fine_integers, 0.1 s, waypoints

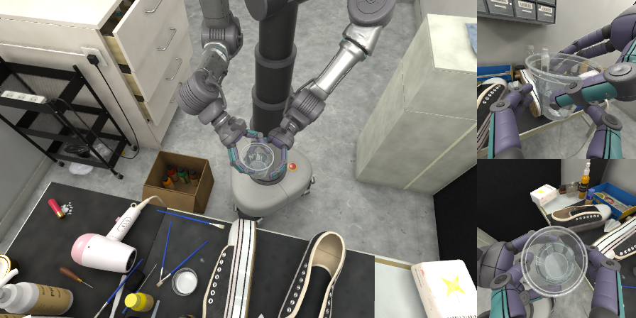R 280 -240 210, 75 28 -60, 35 -94 0, 47, tips 0 -32 96, 8 27 97, -8 27 97. L 281 -232 184, 34 -93 -15, -94 -34 0, 52, tips 0 31 96, 8 -32 97, -8 -32 97. Camera 513 -391 689, -46 22 -86, 51 86 -5
28047,-23975,21024,-26300,-4762,-13224,4732,0,-3183,9612,760,2692,9660,-760,2666,9655,28082,-23189,18423,15854,-11140,13733,5204,0,3131,9639,760,-3203,9714,-760,-3203,9714

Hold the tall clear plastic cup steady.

28043,-23967,21034,-26300,-4766,-13221,3238,0,-2411,9605,760,1968,9586,-760,2124,9584,28074,-23201,18412,15856,-11136,13738,5145,0,3531,9639,760,-2894,9714,-760,-2894,9714
